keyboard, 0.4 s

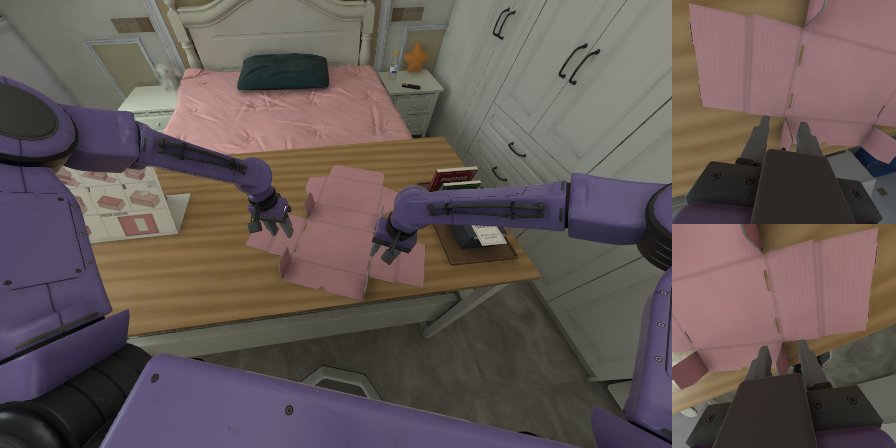R 128 579 329, -15 99 5, 95 16 -26, 40. L -159 579 403, 16 99 -4, 95 -16 -26, 40. Base. Head 10 53. Camera 681, 0 80 60, 100 0 0

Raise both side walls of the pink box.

R> d88 f25 w7 l2 L> a74 f24 w51 j2
